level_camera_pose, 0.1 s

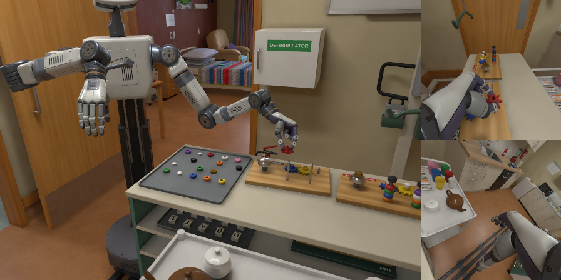R -332 310 875, 0 100 0, 12 0 -99, 96, tips 15 -12 123, 21 106 124, 4 106 125, -13 107 122, -28 104 102. L 284 474 1060, -5 82 -57, -99 3 13, 8, tips 15 -31 124, 15 -62 126, 7 -45 63, -10 -43 56, -22 -42 51. Base. Camera 640, -1 39 92, 100 2 0
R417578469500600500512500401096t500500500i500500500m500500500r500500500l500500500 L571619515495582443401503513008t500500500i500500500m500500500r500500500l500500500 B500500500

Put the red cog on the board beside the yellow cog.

L579617517506582444400504495000t500491497i501509497r500501500l501501501
